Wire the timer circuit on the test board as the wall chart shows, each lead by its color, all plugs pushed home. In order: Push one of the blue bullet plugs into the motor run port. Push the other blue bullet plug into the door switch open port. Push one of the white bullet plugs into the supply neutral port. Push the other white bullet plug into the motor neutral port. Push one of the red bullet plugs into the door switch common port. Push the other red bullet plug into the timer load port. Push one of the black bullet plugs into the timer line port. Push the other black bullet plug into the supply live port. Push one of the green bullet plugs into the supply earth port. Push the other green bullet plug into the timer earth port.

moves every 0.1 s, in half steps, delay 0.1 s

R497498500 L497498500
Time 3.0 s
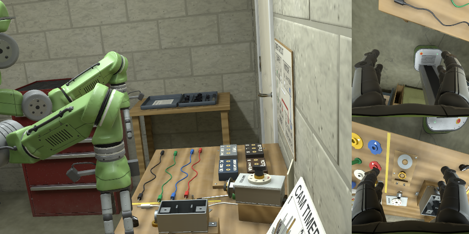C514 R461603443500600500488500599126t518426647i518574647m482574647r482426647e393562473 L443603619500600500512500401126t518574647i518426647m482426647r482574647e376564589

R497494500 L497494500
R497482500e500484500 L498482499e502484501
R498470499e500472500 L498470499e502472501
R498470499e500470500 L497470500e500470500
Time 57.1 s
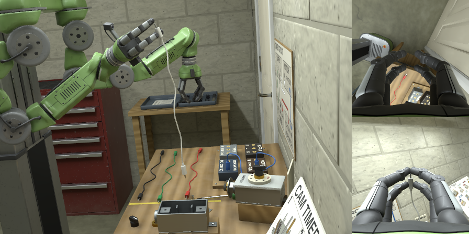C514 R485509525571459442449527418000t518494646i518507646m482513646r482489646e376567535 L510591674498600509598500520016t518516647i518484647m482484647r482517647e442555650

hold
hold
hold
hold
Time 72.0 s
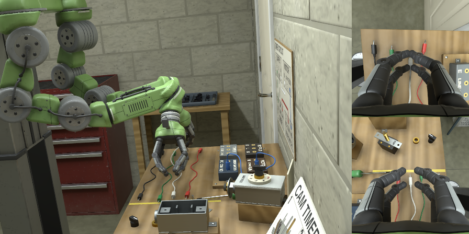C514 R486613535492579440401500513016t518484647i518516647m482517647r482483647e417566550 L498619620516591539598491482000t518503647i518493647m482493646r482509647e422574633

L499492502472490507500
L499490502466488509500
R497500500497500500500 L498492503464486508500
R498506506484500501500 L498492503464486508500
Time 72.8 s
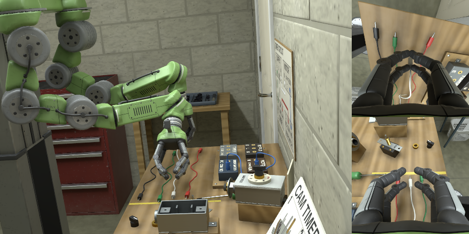C514 R486617537490561421401500513016t518484647i518516647m482517647r482483647e423566555 L498617619501600493600499503000t518503647i518493647m482493646r482509647e422569638

R499526512462498504500
R497534510463500503500
R497538510466500502500 L497498498
R498526506480500503500
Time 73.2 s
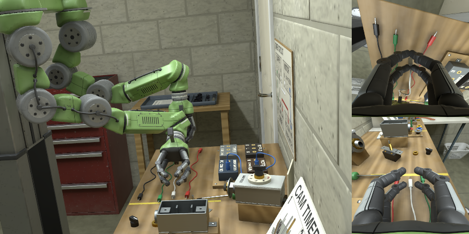C514 R486623539488537408401500513016t518484647i518516647m482517647r482483647e431568563 L498617619500599489600500503000t518503647i518493647m482493646r482509647e423569638

R499508502
R498500499500500500500
hold
hold
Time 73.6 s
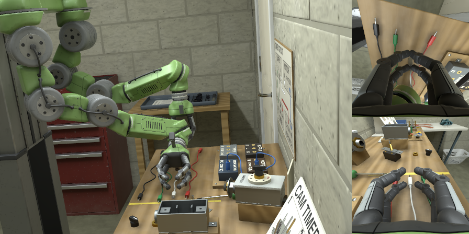C514 R486624539488534407401500513016t518484647i518516647m482517647r482483647e433569564 L497617619500599489600500503000t518503647i518493647m482493646r482509647e422569638

hold
hold
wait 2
L497498498
hold
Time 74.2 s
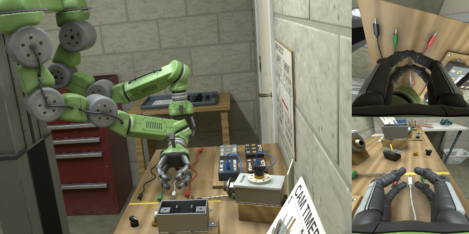C514 R486624539488534407401500513016t518484647i518516647m482517647r482483647e433569564 L498617619500599489600500503000t518503647i518493647m482493646r482509647e423569638

hold
hold
R496512495500496500500
R497524490500492500500
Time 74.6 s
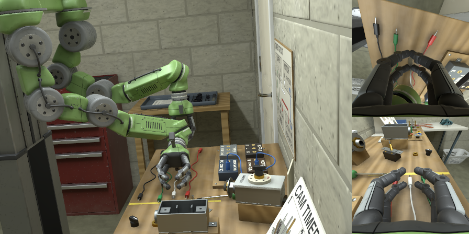C514 R486625539489534407401500512016t518484647i518516647m482517647r482483647e432569564 L497617619500599489600500503000t518503647i518493647m482493646r482509647e422569638

R496522492
R497512498 L498498499
hold
hold
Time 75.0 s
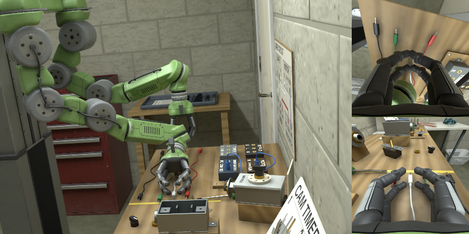C514 R486628538491534406400500509016t518484647i518516647m482517647r482483647e431572563 L497617619500599489600500503000t518503647i518493647m482493646r482509647e423569638

Rt500503500i500497500m500496500r500503500
R497502498t500505500i500494500m500494500r500505500
Rt500505500r500506500
R497502498t500505500i500494500m500493499r500506500
Rt500505500i500494500m500492499r500506500
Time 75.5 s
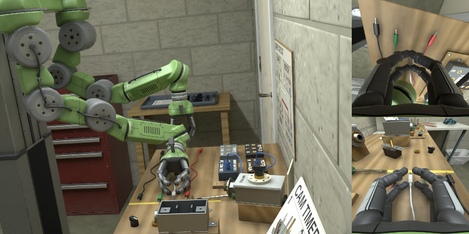C514 R486628538491534406400500509005t518489647i518510647m482515648r482488647e431572563 L497617619500599489600500503000t518503647i518493647m482493646r482509647e423569638

Rt500505500i500494500m500492499r500506500
R498500499t500505500m500492499r500506500
R497490500m500492499
R498478503t500503498i500495497m500493497r500505497
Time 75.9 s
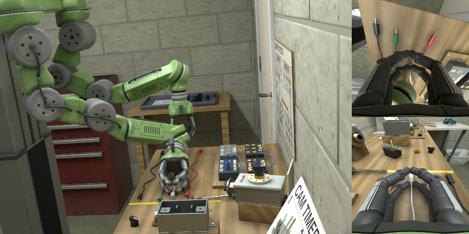C514 R486627538491534406400500509000t518494647i518507648m482511648r482492648e431572563 L498617619500599489600500503000t518503647i518493647m482493646r482509647e423569638

R499464512t500507497i500488495m500488495r500512495
R500458517t500512494i500481491m500481491r500519491
R498470513t500516492i500477488m500476488r500524488
R498488503500500500500r500523488
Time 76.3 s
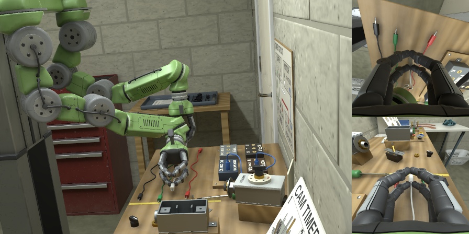C514 R486620541492534406400500509000t518494647i518505647m482510648r482493647e431567564 L497617619500599489600500503000t518503647i518493647m482493646r482509647e423569638

R498498499
Rt500515493m500477488
hold
hold
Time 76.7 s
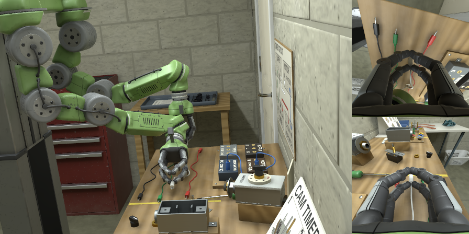C514 R486620541491534406400500509000t518495647i518505647m482510648r482493647e431567564 L498617619500599489600500503000t518503647i518493647m482493646r482509647e423569638

R502482497510508493500
R508466493520516483500
R509458492525520479500
R509460492524520481500 L498496499500498500500
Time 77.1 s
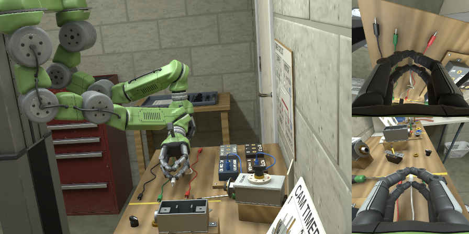C514 R488615540487546412402508519000t518495647i518505647m482510648r482493647e430564561 L498617619500599489600500503000t518503647i518493647m482493646r482509647e423569638

R510460493524518481500 L504482498498488499500
R508462493524520481500 L510468497498476499500
R508462493524520481500 L512460497498472499500
R508462493524520481500e499472482 L514458495498472499500e514492498
